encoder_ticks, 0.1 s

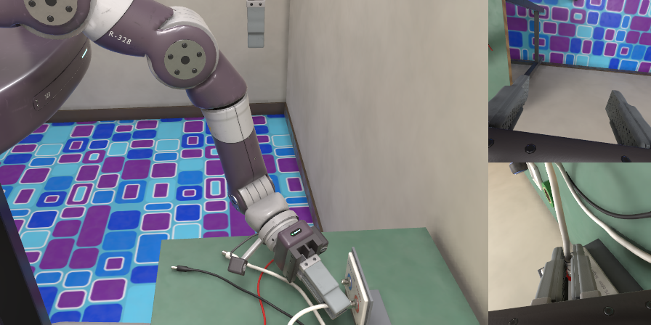R joints -16 85 24 58 75 -67 -93, 564 -251 860, 55 -76 -33, -4 37 -93, 11. L joints -3 26 4 108 0 42 3, 447 172 1119, 0 0 -100, 0 100 0, 94. Torso joints 837. Base. Camera 450 -711 1410, -3 83 -55, 100 2 -1
1867,3012,2322,2706,2901,1289,990,11,2019,2343,2096,3280,2048,2521,2078,94,837,0,0,2048

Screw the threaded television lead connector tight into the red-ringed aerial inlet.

1866,3015,2322,2704,2900,1286,992,9,2019,2343,2096,3280,2048,2521,2077,94,837,0,0,2048
